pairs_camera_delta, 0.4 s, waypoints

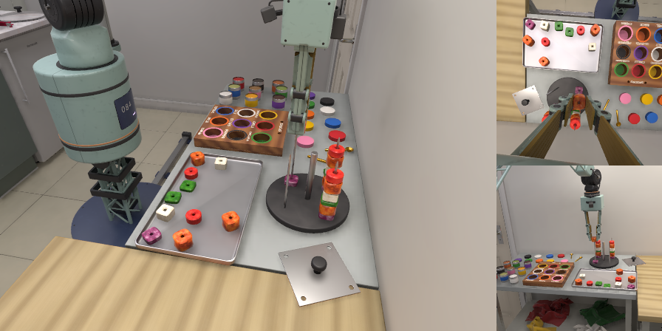R 106 -98 671, -1 81 59, 26 -57 78, 31. Camera 1365, 1 -81 -59

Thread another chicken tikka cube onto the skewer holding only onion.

position x=+0 y=+36 z=+26 rotation rx=-0.1 ry=+0.0 rz=+0.0 grip=-3
